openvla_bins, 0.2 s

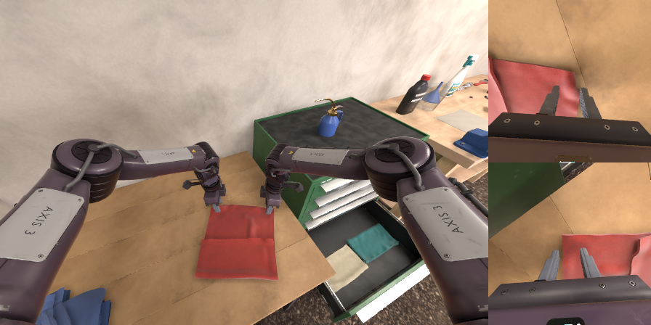R 98 181 769, -8 72 68, -3 68 -73, 35. L -107 175 775, 10 73 68, 3 -69 73, 35. Base. Head 0 43. Camera 1476, 0 -73 -69

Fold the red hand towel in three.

128 135 135 128 128 128 82 128 135 135 128 128 128 81 128 128 128 128 128
